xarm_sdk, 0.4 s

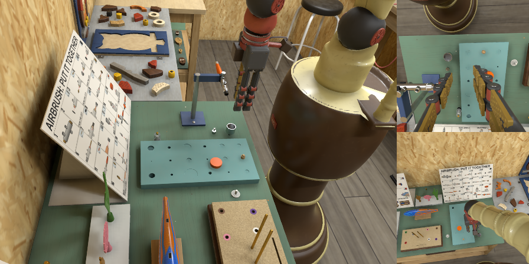R 406 172 195, 0 -4 -100, -6 100 -4, 40. Base. Camera 634 855 713, -13 -72 -68, -99 9 10
arm.set_servo_cartesian([405.5, 171.8, 194.7, -177.7, -0.3, -176.6])
arm.set_gripper_position(255)
base.move(0.0, 0.0, 0.0)

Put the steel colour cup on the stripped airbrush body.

arm.set_servo_cartesian([394.0, 177.0, 150.8, -175.4, -2.9, -128.8])
